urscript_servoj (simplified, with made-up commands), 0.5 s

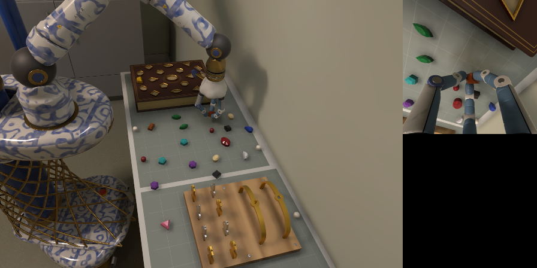R joints -37 44 -36 91 30 55 -28, 562 111 40, 0 0 -100, 94 33 0, 15, tips 0 -16 147, 14 8 146, -13 7 147. Torso joints 520. Base. Camera 545 -653 711, -1 70 -72, 99 8 7
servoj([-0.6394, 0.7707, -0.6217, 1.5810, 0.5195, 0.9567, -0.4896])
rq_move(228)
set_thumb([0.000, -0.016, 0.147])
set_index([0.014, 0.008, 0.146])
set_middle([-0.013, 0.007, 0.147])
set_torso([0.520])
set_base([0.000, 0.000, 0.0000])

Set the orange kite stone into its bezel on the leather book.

servoj([-0.8925, 0.5458, -0.6932, 1.8351, 0.4357, 0.9139, -0.3038])
rq_move(254)
set_thumb([0.000, -0.011, 0.144])
set_index([0.008, 0.004, 0.143])
set_middle([-0.006, 0.003, 0.143])
